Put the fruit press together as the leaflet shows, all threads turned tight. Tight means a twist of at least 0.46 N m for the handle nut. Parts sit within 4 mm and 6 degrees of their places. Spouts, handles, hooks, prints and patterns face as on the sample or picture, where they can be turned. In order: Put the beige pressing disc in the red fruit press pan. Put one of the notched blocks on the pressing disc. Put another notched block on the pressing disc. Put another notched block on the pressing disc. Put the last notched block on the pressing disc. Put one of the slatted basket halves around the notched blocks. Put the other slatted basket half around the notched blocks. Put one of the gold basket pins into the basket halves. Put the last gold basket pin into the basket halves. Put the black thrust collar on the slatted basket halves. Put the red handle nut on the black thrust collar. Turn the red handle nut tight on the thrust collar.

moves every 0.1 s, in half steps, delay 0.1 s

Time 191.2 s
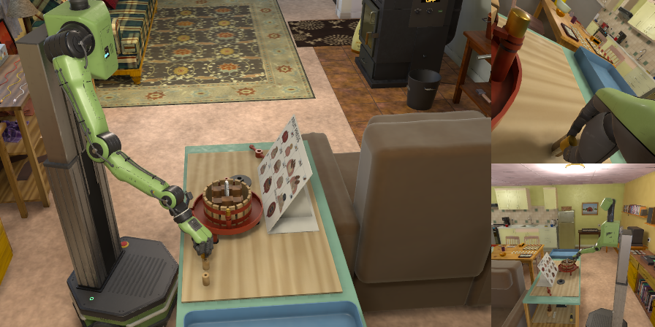C535 R461809561501599490581493442002t513534624i518559625m507543567r490541559e380732609

R500494500
R500484500m500501498r500501499
R500470500500502500500
R500456500500504500500
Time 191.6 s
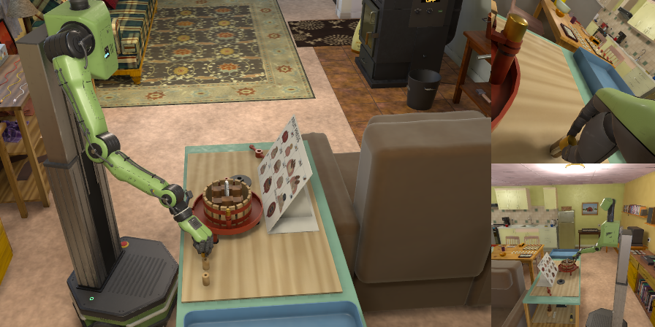C535 R461807561501599490581493441003t515533624i518559625m507544564r490542557e379732608

R500446506500504500500
R501438513
R498432530
R491424549499496501500
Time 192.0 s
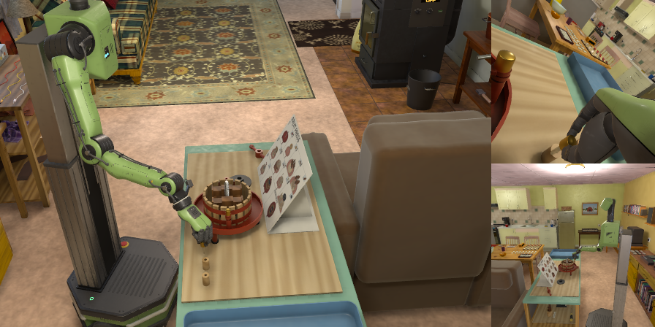C535 R461795562501599489579493440003t516533624i518559625m507544563r490542556e374733608

R483424567499492501500
R476424574500490500500
R472428575501492501500
R466432575501492501500
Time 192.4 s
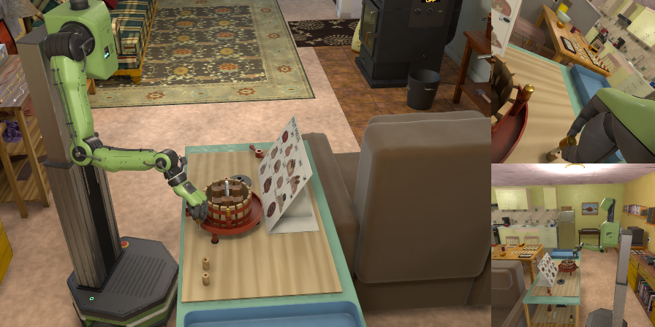C535 R456778577501599489583493444003t516533624i518559625m507544563r490542556e362737611

R465440568501492501500t507529487i504473487m500501499r500501499
R467452555501494501500
R477468537501496501500
R489486518t501529488
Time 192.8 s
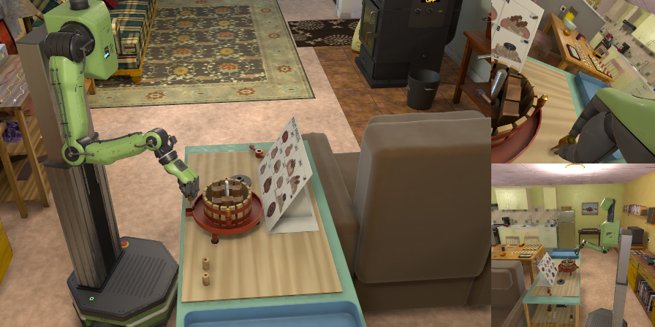C535 R449768588501599490585494448003t521534624i516559625m507545562r490543555e357738613

hold
Rt497527488
hold
R501500501
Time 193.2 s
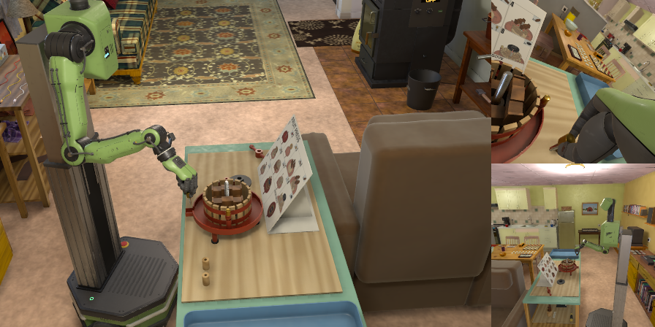C535 R449767589501600490585494448003t522534624i516559625m507545562r490543555e356739614

Rt496527489
R501498501
hold
R501500501
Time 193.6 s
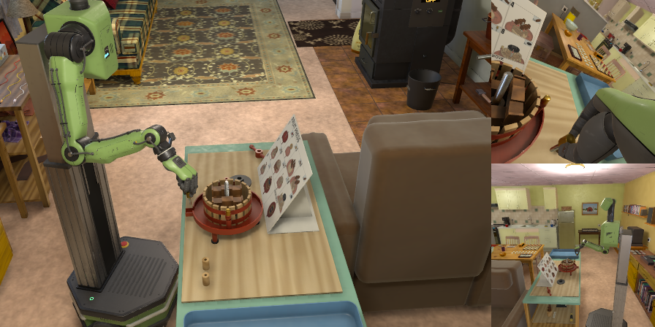C535 R449767589501600490585494448003t521534624i516559625m507545562r490543555e356739614

R501500501
Rt497528488i505472487
B500500501
B500500508
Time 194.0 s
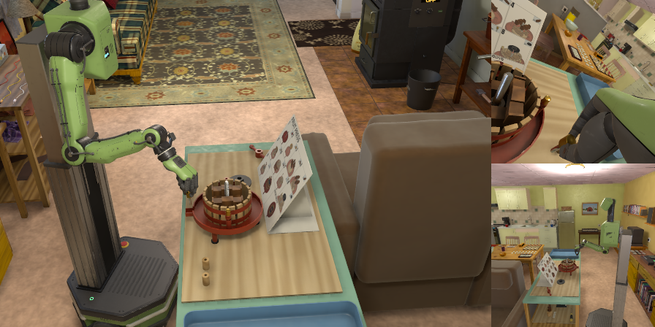C535 R449767589501600490585494448003t518534624i516560625m507545562r490543555e356739614

B500500523
R501500501 B500500541
R503500503t505527488i504471485 B500500555
B500500565
